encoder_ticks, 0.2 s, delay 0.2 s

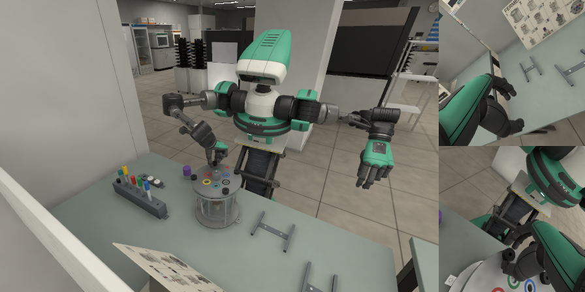R joints 105 34 -94 95 129 -103 -111, 396 -94 201, 1 1 -100, -100 9 -1, 31, tips 15 24 124, 24 70 125, 6 69 125, -10 40 66, -21 39 60. L joints 120 122 -87 132 89 -76 11, 340 440 264, 0 -1 -100, -100 -1 0, 46, tips 15 -16 124, 24 -77 125, 6 -77 125, -10 -40 66, -22 -39 60. Torso joints 216. Base. Camera 1019 253 703, -76 -40 -51, -46 89 -1
3246,2434,981,3127,3517,872,789,31,15,24,124,24,70,125,6,69,125,-10,40,66,-21,39,60,3408,3435,1063,3550,3065,1181,2171,46,15,-16,124,24,-77,125,6,-77,125,-10,-40,66,-22,-39,60,216,0,0,2048

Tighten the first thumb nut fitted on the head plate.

3245,2433,982,3121,3516,870,786,22,15,28,124,24,65,125,6,65,125,-10,40,66,-21,39,59,3408,3435,1063,3549,3065,1182,2171,46,15,-17,124,24,-77,125,6,-77,125,-10,-41,66,-21,-39,60,216,0,0,2048
